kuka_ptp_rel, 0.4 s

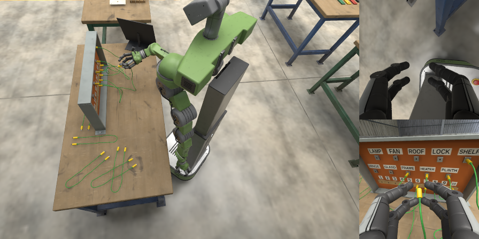R joints -8 -13 50 64 76 -65 47, 610 57 1085, 53 79 -31, 83 -56 -1, 22, tips 18 -19 147, 18 19 146, -18 10 144, -18 -8 143. L joints -17 -44 24 21 0 -22 -153, -148 275 571, -27 11 -96, 96 1 -27, 40, tips 18 28 147, 18 -28 147, -18 -28 147, -18 28 147. Torso joints 823. Base. Camera -255 687 2112, 23 -44 -87, -80 -59 8

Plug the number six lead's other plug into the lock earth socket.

R: PTP_REL {A1 -4.85, A2 17.49, A3 -4.09, A4 -14.00, A5 -14.69, A6 13.42, A7 6.86}
R: GRIP(21.8)
L: PTP_REL {A1 0.05, A2 0.02, A3 -0.06, A4 0.00, A5 -0.11, A6 0.06, A7 0.03}
L: GRIP(40.3)
